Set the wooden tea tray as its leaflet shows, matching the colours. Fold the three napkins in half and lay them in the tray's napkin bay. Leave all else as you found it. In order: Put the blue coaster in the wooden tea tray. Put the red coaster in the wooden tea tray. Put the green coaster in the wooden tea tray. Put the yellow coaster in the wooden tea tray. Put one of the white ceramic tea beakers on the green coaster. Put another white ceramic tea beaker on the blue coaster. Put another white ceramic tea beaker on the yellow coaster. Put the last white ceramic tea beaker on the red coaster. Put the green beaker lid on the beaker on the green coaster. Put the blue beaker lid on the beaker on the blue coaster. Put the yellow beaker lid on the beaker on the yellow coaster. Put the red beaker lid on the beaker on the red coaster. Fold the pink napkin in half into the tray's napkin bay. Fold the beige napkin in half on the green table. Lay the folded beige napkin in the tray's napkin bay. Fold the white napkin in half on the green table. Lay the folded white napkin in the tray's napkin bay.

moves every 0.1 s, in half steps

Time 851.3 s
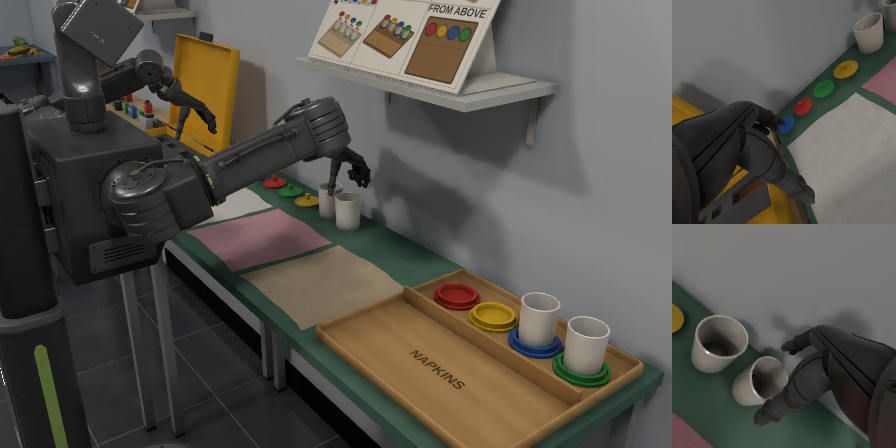C525 R505638605500600500581500559081t512491604i520584606m505588605r492533555l482533550e491578516 L409618652500600500419500441081t513510603i518411604m503410605r489410602l476412586e321602623

R499500497
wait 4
R502498496
R502498495
hold
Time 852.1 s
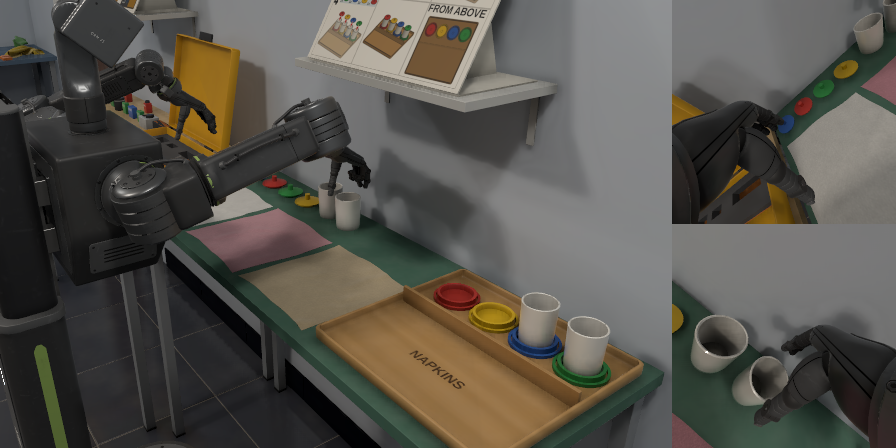C525 R506639605500600500581500559081t512491604i520584606m505588605r492533555l482533550e491578516 L408618652500600500419500441081t513510603i518411604m503410605r489410602l476412586e321602623

hold
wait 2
R499506497t500501500i500502499m500499500
R499514497500502500500
R498522499i500503499
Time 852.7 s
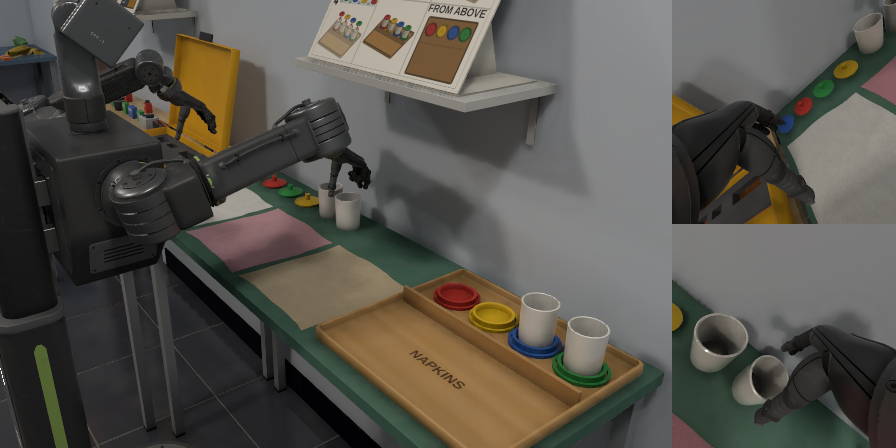C525 R506640605500600500581500559080t512492604i520582606m505587605r492533555l482533550e491579516 L408618652500600500419500441081t513510603i518411604m503410605r489410602l476412586e321602623

R498528499m500499500
R500530500
R499532497
R499528497
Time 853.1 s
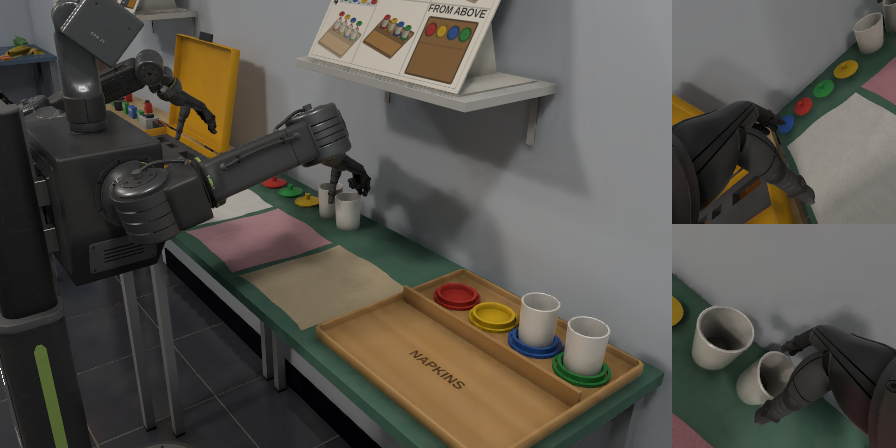C525 R506644605500600500581500558080t512492604i520584606m505586605r492533555l482533550e491581517 L409618652500600500419500441081t513510603i518411604m503410605r489410602l476412586e321602623

R499524497
hold
R499508497
hold
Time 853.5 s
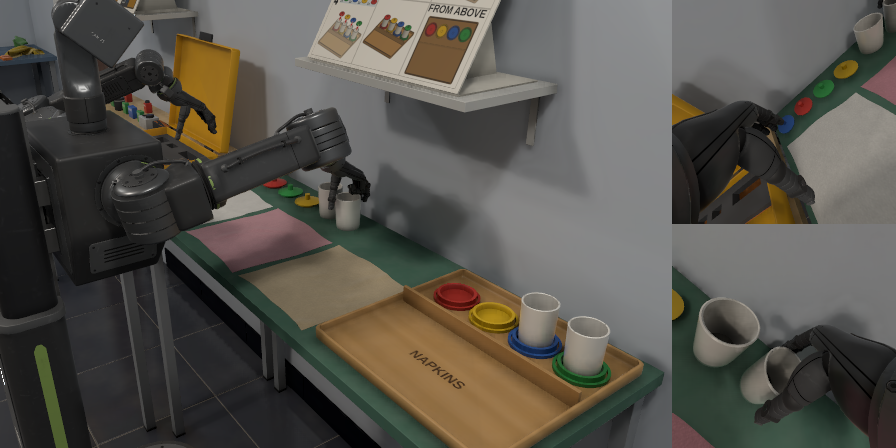C525 R506647605500600500581500558080t512492604i520584606m505586605r492533555l482533550e492583518 L409618652500600500419500441081t513510603i518411604m503410605r489410602l476412586e321602623

hold
hold
Rt500505501i500501500m500497500
Rt500508501i500499500m500495500
hold
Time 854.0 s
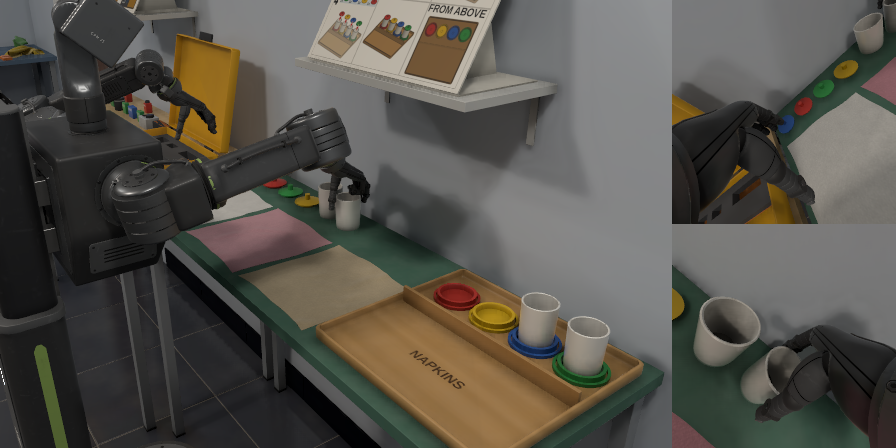C525 R506648605500600500581500558077t512494604i520584606m505585605r492533555l482533550e492583518 L409618652500600500419500441081t513510603i518411604m503410605r489410602l476412586e321602623

Rt500505500i500498499m500495500
Rt500504500i500498499m500495500
Rt500504500i500497499m500495500
Rt500504500i500496500m500495500
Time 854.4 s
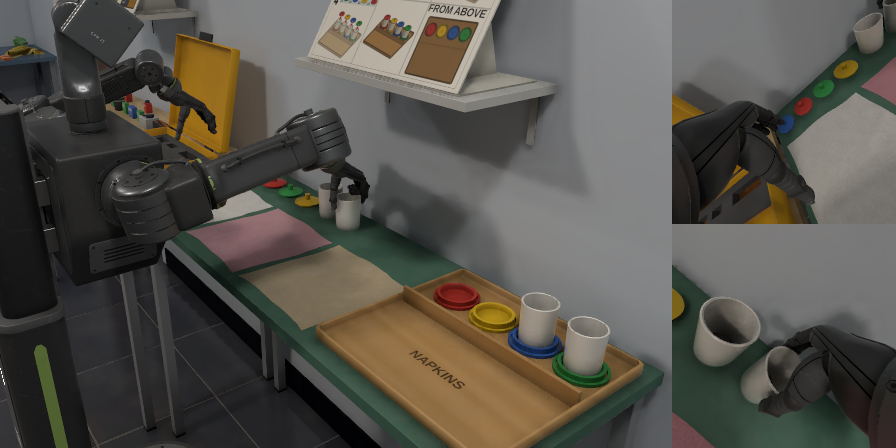C525 R506648605500600500581500558064t513502605i519581605m505578605r492533555l482533550e492583518 L409618652500600500419500441081t513510603i518411604m503410605r489410602l476412586e321602623

Rt500504500i500494500m500495500
Rt500504500i500494500m500495500
Rt500504500i500495500m500500499
Rt500499500i500495500m500501500
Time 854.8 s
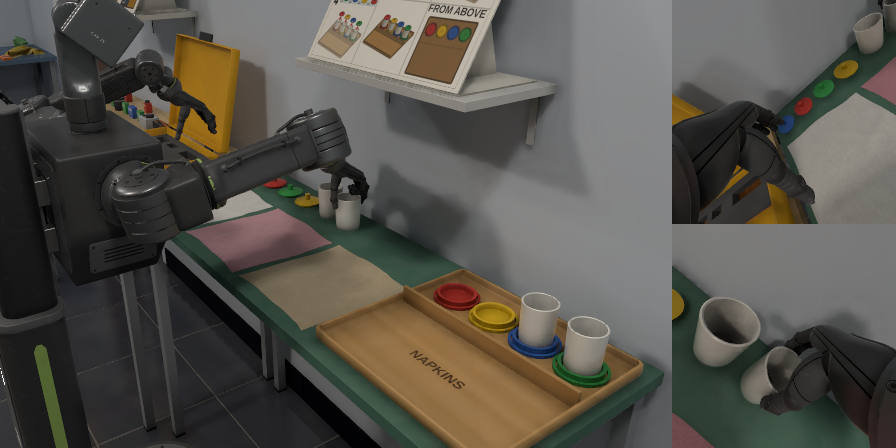C525 R506648605500600500581500558057t513505605i520574605m505575605r492533555l482533550e492583518 L409618652500600500419500441081t513510603i518411604m503410605r489410602l476412586e321602623

Rt500502500i500498500m500498500
Rt500508500i500496500m500495500r499501499l500500499
Rt501515499i500494500m500492499r500500498l501500498
Rt501516499i500492500m500492499r500500497
Rt501516499i499491500m500491499l501500498
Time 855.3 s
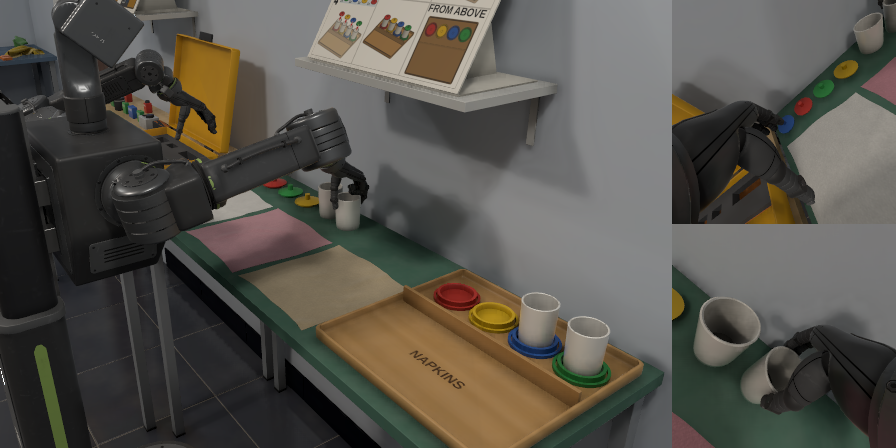C525 R506648605500600500581500558055t513506605i520574605m505574605r492534554l482533548e492583518 L409618652500600500419500441081t513510603i518411604m503410605r489410602l476412586e321602623

Ri499491500r500500498l500500498
Rr500500498l500500498
Rr500500498l500500498
hold
Rt500516499r500500498l500501498
R501496498
R501488498
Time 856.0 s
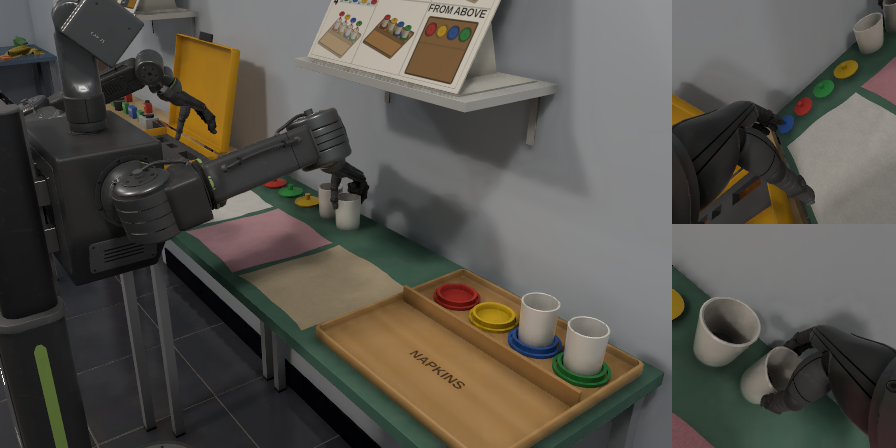C525 R506648605500600500581500558054t513506605i520573605m505573605r492533549l482534544e492583518 L409618652500600500419500441081t513510603i518411604m503410605r489410602l476412586e321602623

R499478497r500501499l500501499
R499464497e496480498
R499456497e495474498
R501452494
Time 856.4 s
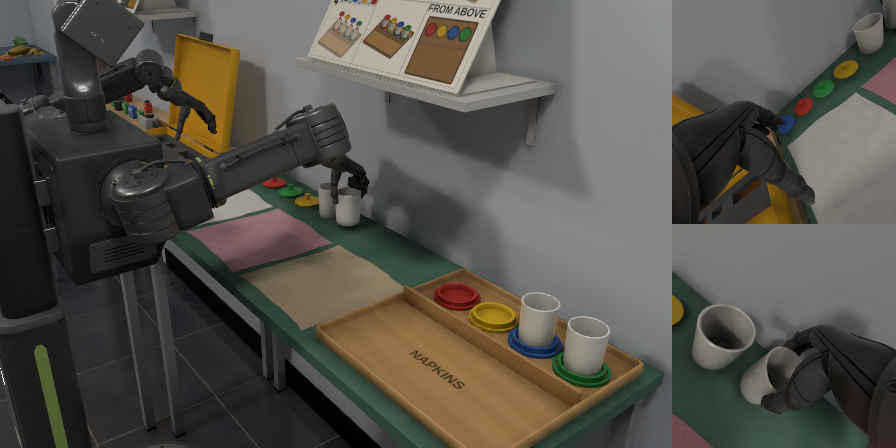C525 R506643605500600500581500558054t512506605i520573605m505573605r492534548l482535543e491581517 L409618652500600500419500441081t513510603i518411604m503410605r489410602l476412586e321602623

R504456491t501516499r499501499l500500499
R511464481
R519472467
R530482446
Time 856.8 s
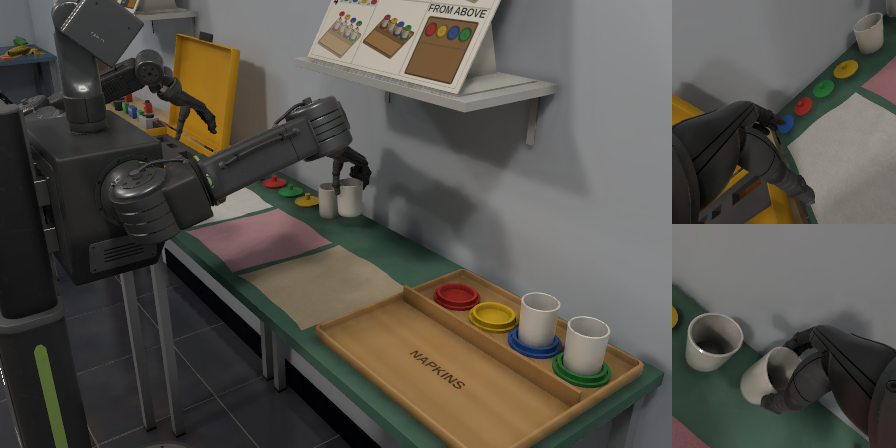C525 R507638603500600500581500558054t513506605i520573605m505573605r491535547l482535543e492578514 L408619652500600500419500441081t513510603i518411604m503410605r489410602l476412586e321602623

R540490428
R549494414e533490420
R554498408e531490415
R554498406e527492414
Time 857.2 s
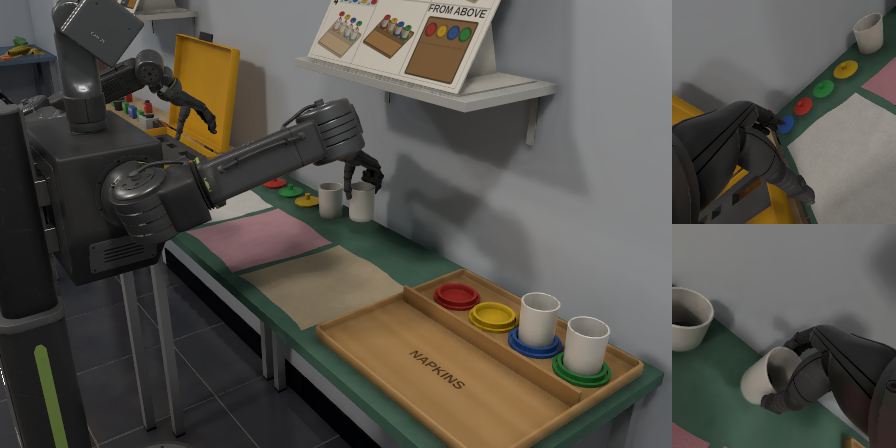C525 R513637593500600500581500558054t513506605i520573605m505573605r491535547l482535543e497576502 L409618652500600500419500441081t513510603i518411604m503410605r489410602l476412586e321602623

R554498406e525498413
R554498406e522502411
R555498404e517504411
R555498404e513504412
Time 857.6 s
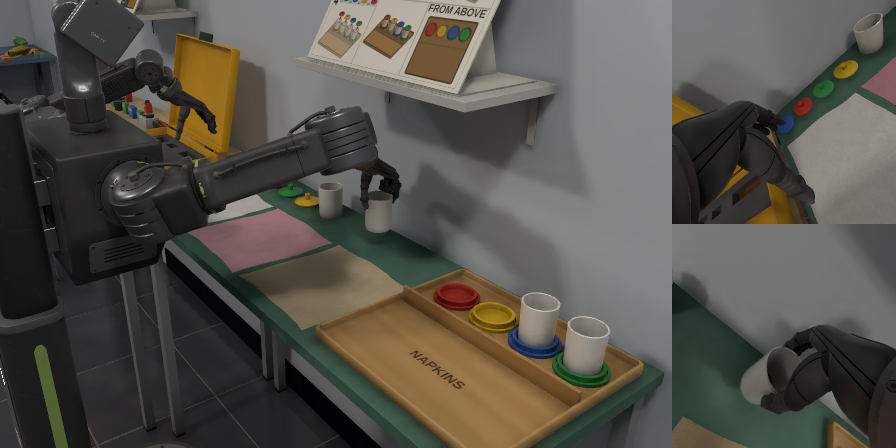C525 R523637577500600500581500558054t513506605i520573605m505573605r491535547l482535543e501576488 L409619652500600500419500441081t513510603i518411604m503410605r489410602l476412586e321602623

R555498404e509506414
R554498406e506508417
R554500406e501508418
R554500406
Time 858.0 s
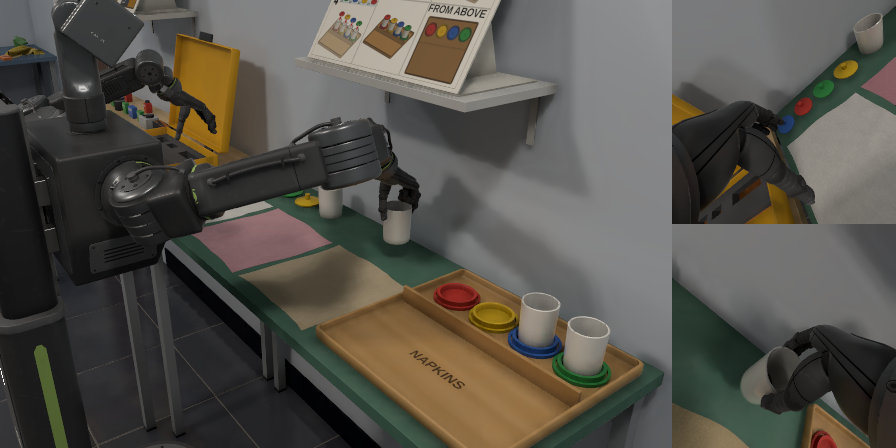C525 R531636564500600500581500558054t513506605i520573605m505573605r491535547l482535543e502577474 L409618652500600500419500441081t513510603i518411604m503410605r489410602l476412586e321602623

R554498406
R554498406
R554498406
R555498404500500500500
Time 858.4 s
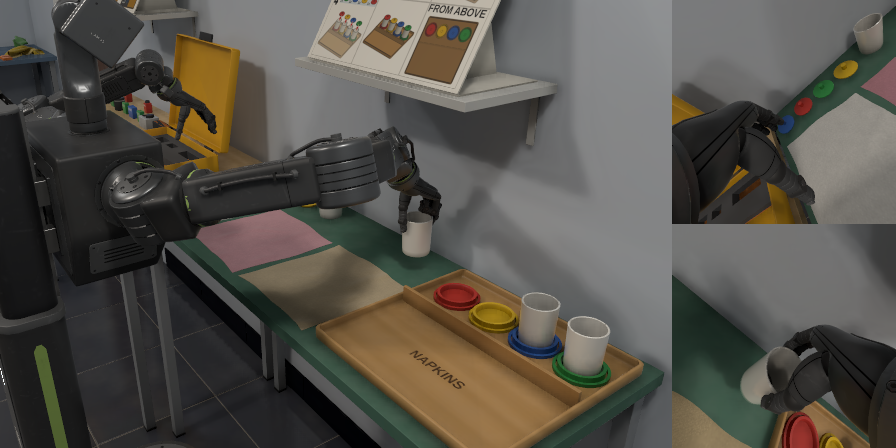C525 R541637547500600500581500558054t513506605i520573605m505573605r491535547l482535543e501579461 L409618652500600500419500441081t513510603i518411604m503410605r489410602l476412586e321602623

R557498405e485512434
R556498407
R554498406t502516499r500501500
R554498406
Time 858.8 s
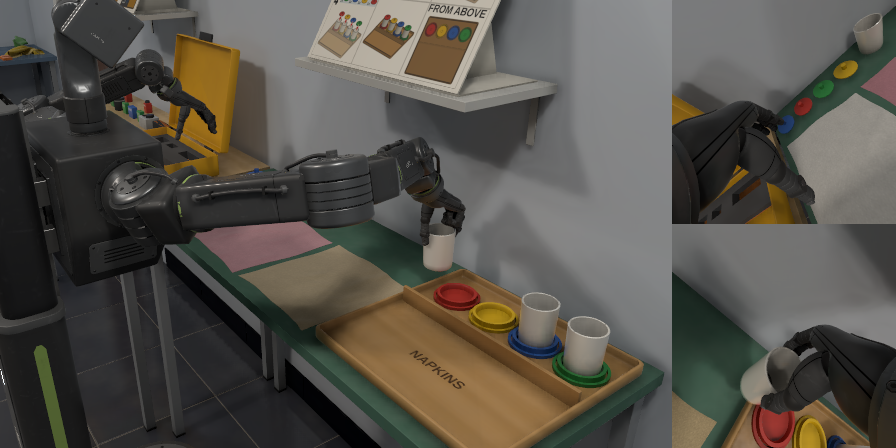C525 R549637534500600500581500559054t513506605i520573605m505573605r491535547l482535543e499582451 L409618652500600500419500441081t513510603i518411604m503410605r489410602l476412586e321602623

R554498406
R554498406
R554498406
R554498406e486512468
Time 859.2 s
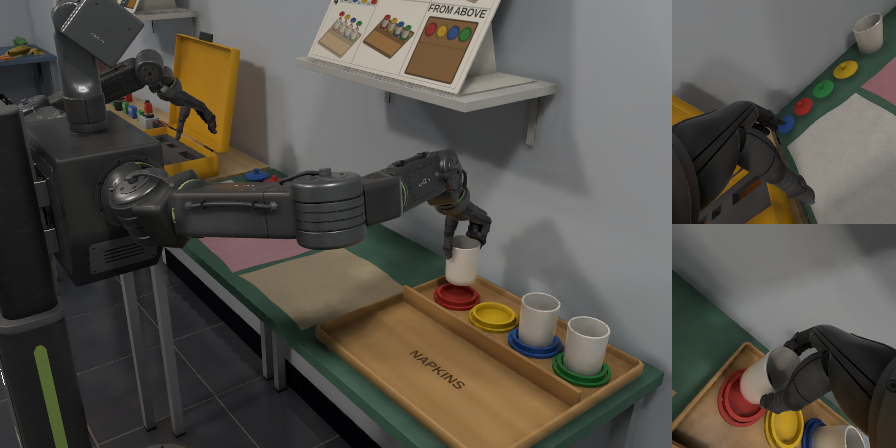C525 R559637517500600500581500559054t514506605i520573605m505573605r491536547l482535542e496585443 L409618651500600500419500441081t513510603i518411604m503410605r489410602l476412586e321602623

R554498408e488510473
R549498414e490510478
R542498425e494512484
R531504444e497506492
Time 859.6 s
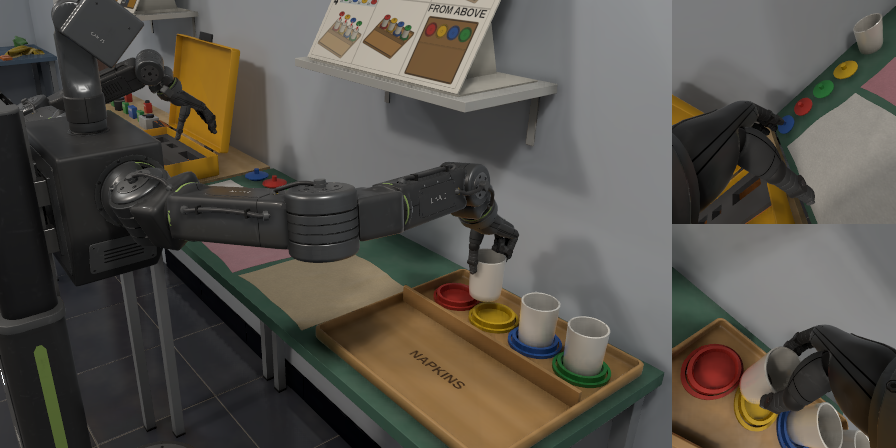C525 R567637505500600500581500559054t514506605i520573605m505573605r491536547l482535542e494587439 L409618651500600500419500441081t513510603i518411604m503410605r489410602l476412586e321602623

R521512461e501506498
R511518479
R505522489
R500516496t500517499
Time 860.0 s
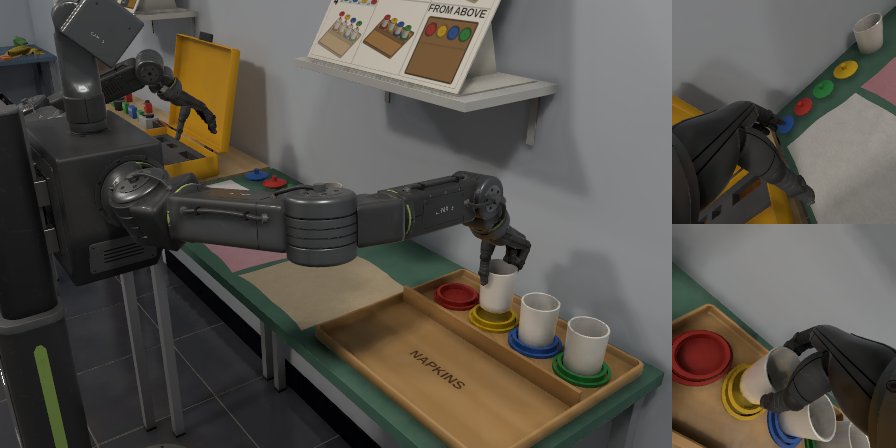C525 R571639499500600500581500558054t514506605i520573605m505573605r491536547l482535542e494588438 L409618651500600500419500441081t513510603i518411604m503410605r489410602l476412586e321602623

R498508499
hold
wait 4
R497498501
hold
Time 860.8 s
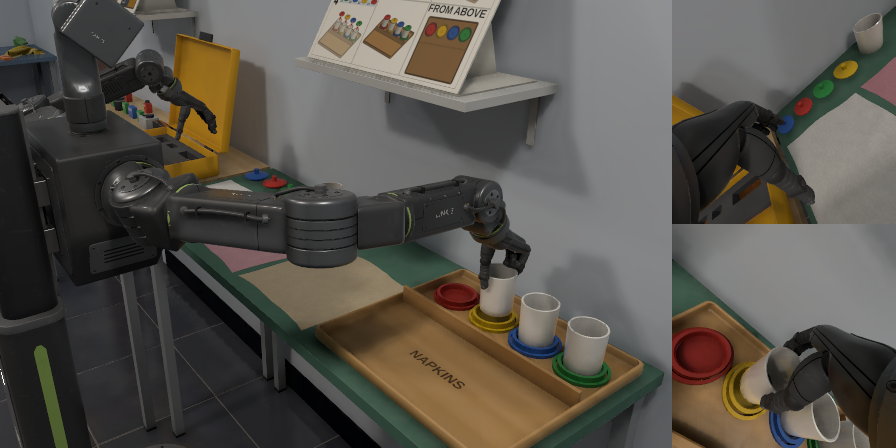C525 R571641499500600500581500558054t513506605i520573605m505573605r491536547l482535542e494588438 L409618651500600500419500441081t513510603i518411604m503410605r489410602l476412586e321602623

hold
hold
R496502498
R496506498
R496510498
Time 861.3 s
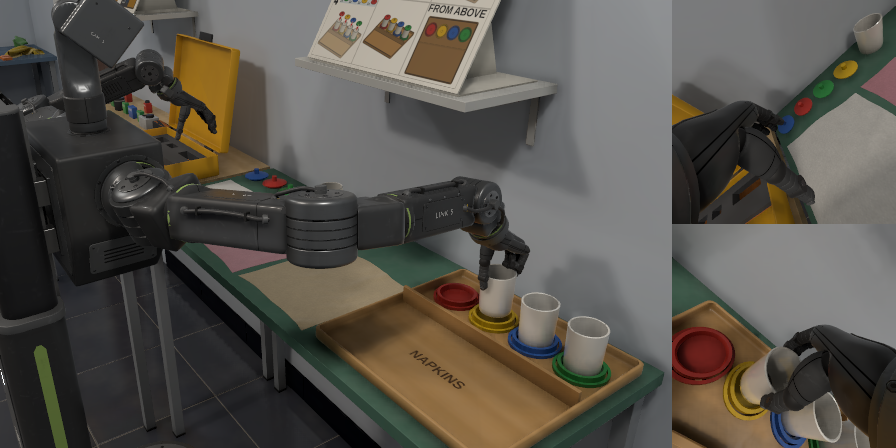C525 R570641499500600500581500558054t513506605i520573605m505573605r491536547l482535542e494589438 L409618651500600500419500441081t513510603i518411604m503410605r489410602l476412586e321602623

R496512498
R498512499
R498512499
R498510499
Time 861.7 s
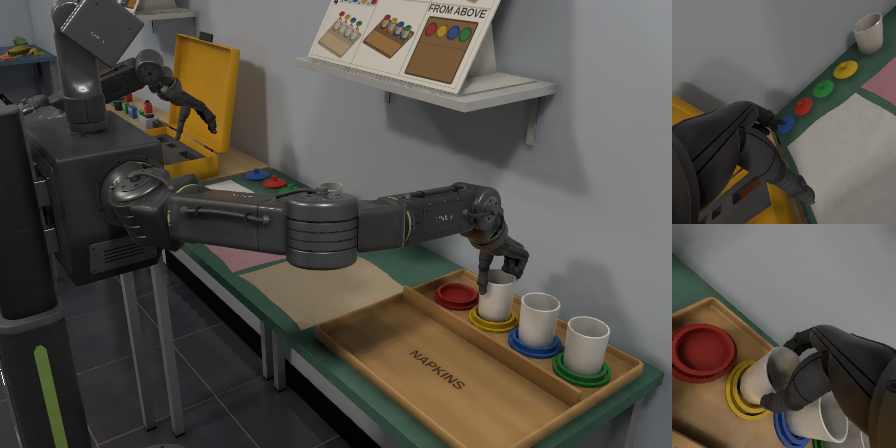C525 R570644499500600500581500558054t513506605i520573605m505573605r491536547l482535542e494589438 L409618651500600500419500441081t513510603i518411604m503410605r489410602l476412586e321602623

R496510498
R496508498
hold
R498500499
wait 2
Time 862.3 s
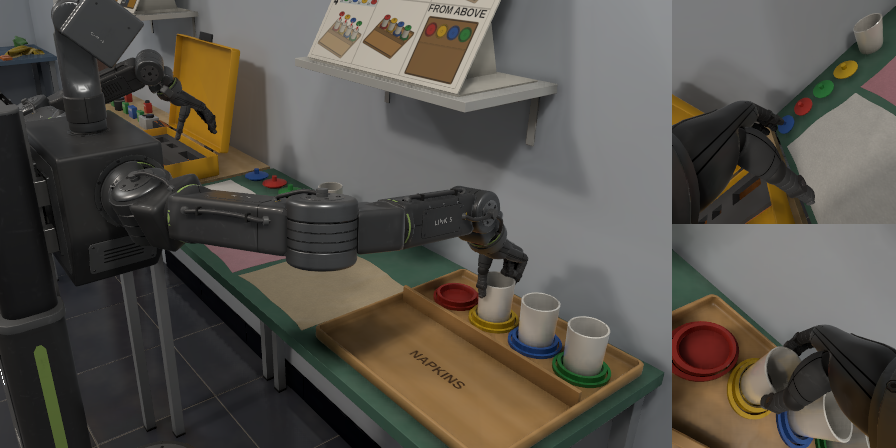C525 R570645499500600500581500558054t513506605i520573605m505573605r491536547l482535542e494590438 L409618651500600500419500441081t513510603i518411604m503410605r489410602l476412586e321602623

Rt500508500i499496500m500496500
Rt501500500i500500501m500499500
Rt500499500i500501500m500501500
Rt500499500i500502500m500502500
Rt500498500m500502500
Rt500498500i500503500m500503500
Rt500492500i500508500m500508500r500500501l500499503
Rt500488499i500512499m500511500r500498505
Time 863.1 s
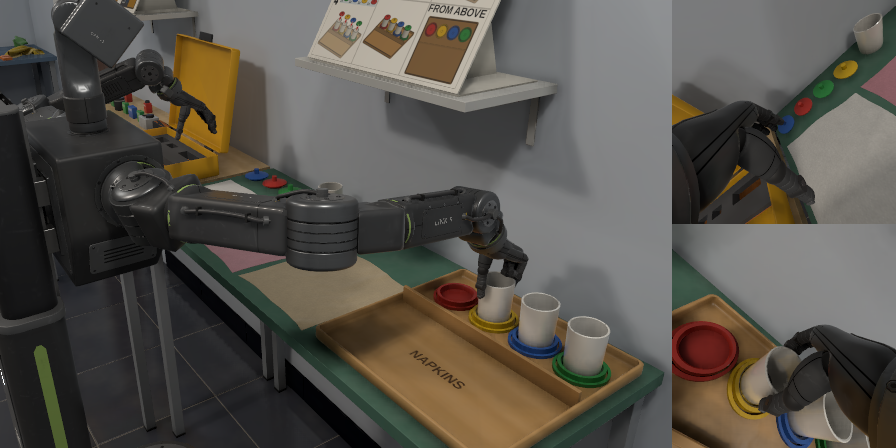C525 R570645499500600500581500558064t513501605i520578606m505578605r491536547l482535543e494590438 L409618651500600500419500441081t513510603i518411604m503410605r489410602l476412586e321602623

Rr500499504l501498505
Rl500499503
Ri500501500r500500502
Rl500500501
Rr500500502l501500501
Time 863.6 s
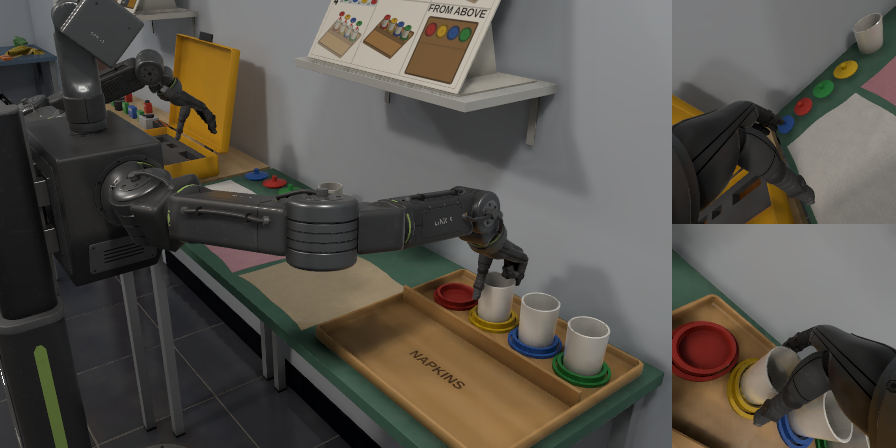C525 R570645499500600500581500558081t513491604i520587605m505587605r492534553l482533548e494590438 L409618651500600500419500441081t513510603i518411604m503410605r489410602l476412586e321602623

Rl501500501
Rr500500502l500500501
Rl500500502
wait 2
R498490499r500499501
R498478499500498500500
R498462499
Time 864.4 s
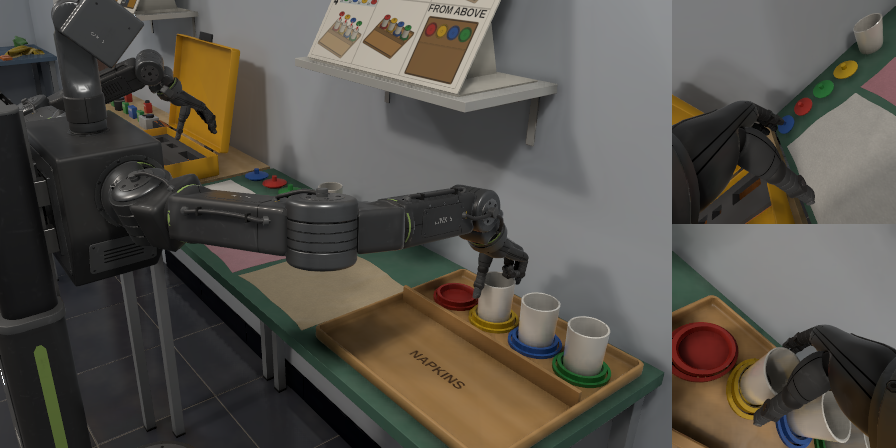C525 R570644499500600500581500559081t513491604i520587605m505587605r492534556l482533550e494590438 L409618651500600500419500441081t513510603i518411604m503410605r489410602l476412586e321602623

R498452499
R497448503
R493452510
R481466529498500499500
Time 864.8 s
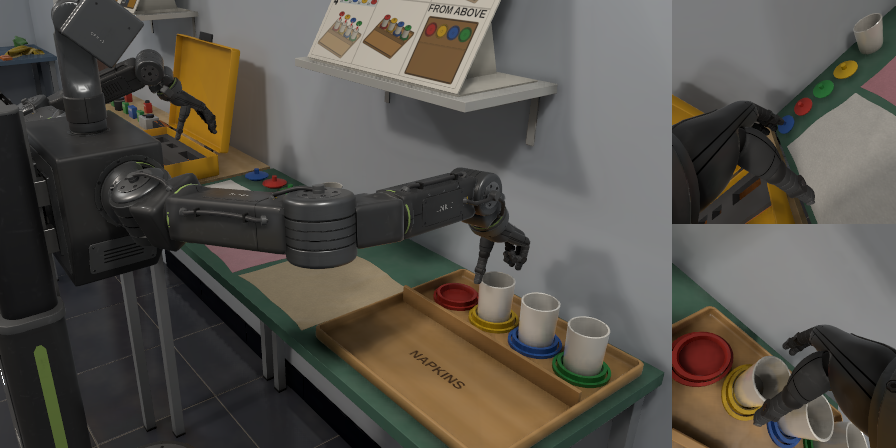C525 R570637499500600500581500559081t513491604i520587605m505587605r492533556l482533550e494588438 L409618651500600500419500441081t513510603i518411604m503410605r489410602l476412586e321602623

R469480550
R455490572e507484518
R445496585e512482527
R438498595e512478532
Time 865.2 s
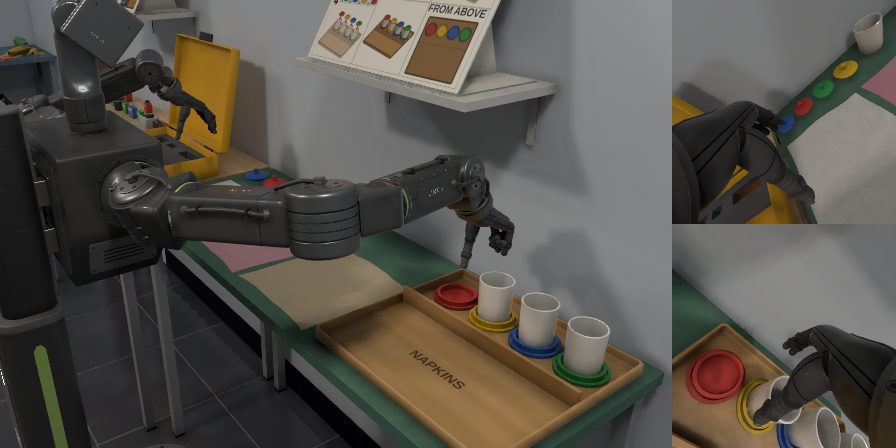C525 R564634509500600499581500559081t513491604i520587605m505587605r492533556l482533550e495586440 L409618651500600500419500441081t513510603i518411604m503410605r489410602l476412586e321602623

R437498599e515478540
R436500601e518480547
R437500599e519480552
R436500601e518478558
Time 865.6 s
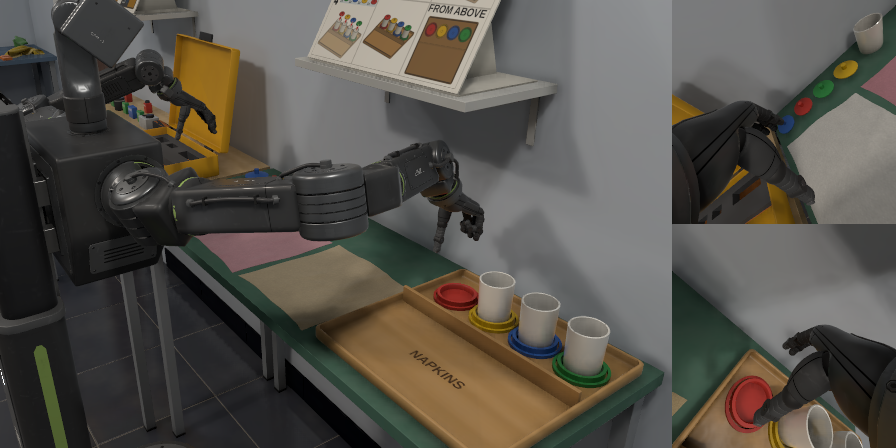C525 R556634523500600499581500559081t513491604i520587605m505587605r492533556l482533550e498582447 L409618651500600500419500441081t513510603i518411604m503410605r489410602l476412586e321602623

R437500599e518480563
R437500599e516476568
R436500601
R436500601
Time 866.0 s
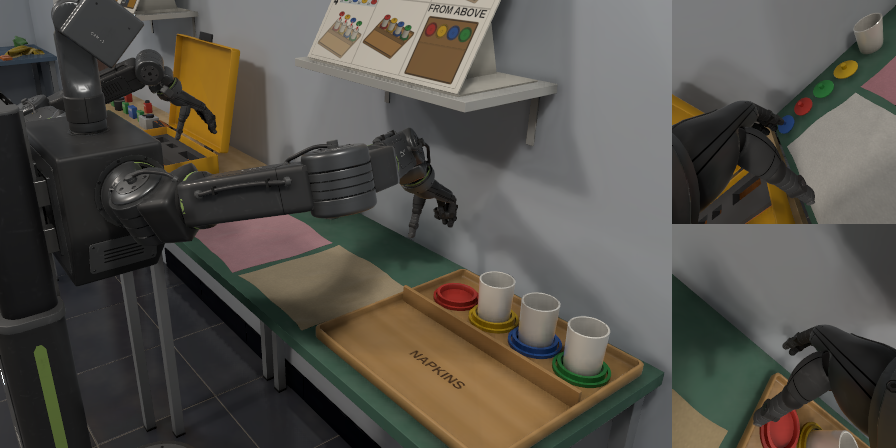C525 R545634542500600499581500559081t513491604i520587605m505587605r492533556l482533550e500579457 L409618652500600500419500441081t513510603i518411604m503410605r489410602l476412586e321602623

R436498601
R437498599
R437498599e504484589
R437500599e499482591
